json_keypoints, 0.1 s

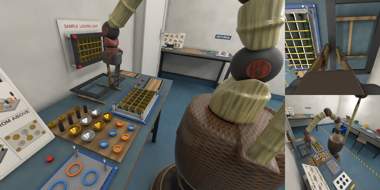R 620 18 85, 0 0 -100, 99 17 0, 25. Base. Camera 149 530 412, 41 -76 -50, -86 -50 7
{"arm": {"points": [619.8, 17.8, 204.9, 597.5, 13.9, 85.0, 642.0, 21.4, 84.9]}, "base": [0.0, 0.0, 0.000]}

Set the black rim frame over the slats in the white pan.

{"arm": {"points": [580.2, 9.4, 228.7, 570.0, 7.9, 108.7, 590.1, 11.2, 108.7]}, "base": [0.3, 0.0, 0.000]}
